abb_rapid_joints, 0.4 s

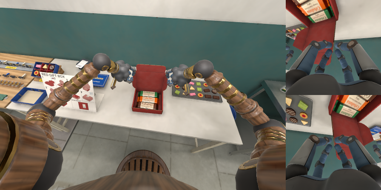R joints 62 58 -84 133 48 -83 -4, 648 -144 1129, 52 31 -79, 28 82 50, 20, tips 0 -20 179, 20 0 179, 0 19 179, -20 0 179. L joints 61 55 -81 131 49 -85 -9, 654 145 1128, 51 -32 -80, -25 83 -50, 20, tips 0 20 179, 19 0 179, 0 -20 179, -20 0 179. Torso joints 450. Base. Head 5 55. Camera 109 6 1683, 57 5 -82, 9 -100 0
T_ROB_R: MoveAbsJ [61.8,57.7,-83.9,132.8,48.3,-83.3,-3.7], vmax, fine, tool0;
T_ROB_R: g_MoveTo 19.8;
T_ROB_R: Set_thumb [0.0,-20.0,178.6];
T_ROB_R: Set_index [19.5,-0.3,178.8];
T_ROB_R: Set_middle [0.1,19.4,178.6];
T_ROB_R: Set_ring [-19.8,0.0,178.8];
T_ROB_L: MoveAbsJ [61.2,54.9,-81.5,131.4,49.3,-84.8,-8.7], vmax, fine, tool0;
T_ROB_L: g_MoveTo 20.0;
T_ROB_L: Set_thumb [0.0,19.9,178.7];
T_ROB_L: Set_index [19.2,0.0,178.9];
T_ROB_L: Set_middle [0.3,-19.7,179.1];
T_ROB_L: Set_ring [-20.1,0.3,179.1];
Set_torso [449.8];
Set_base [0.0,0.0,0.0];
Set_head [4.9,55.0];

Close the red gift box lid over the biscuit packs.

T_ROB_R: MoveAbsJ [61.7,57.7,-83.9,133.0,48.3,-83.5,-3.5], vmax, fine, tool0;
T_ROB_R: g_MoveTo 20.0;
T_ROB_R: Set_thumb [0.0,-20.1,178.6];
T_ROB_R: Set_index [19.9,-0.3,178.9];
T_ROB_R: Set_middle [0.2,19.5,178.6];
T_ROB_R: Set_ring [-19.4,0.0,179.0];
T_ROB_L: MoveAbsJ [61.3,55.0,-81.3,131.8,49.4,-85.0,-8.5], vmax, fine, tool0;
T_ROB_L: g_MoveTo 20.3;
T_ROB_L: Set_thumb [0.0,20.2,178.9];
T_ROB_L: Set_index [19.6,0.0,179.1];
T_ROB_L: Set_middle [0.4,-19.9,179.3];
T_ROB_L: Set_ring [-20.0,0.3,179.1];
Set_base [0.0,-0.2,0.0];
Set_head [4.9,55.1];
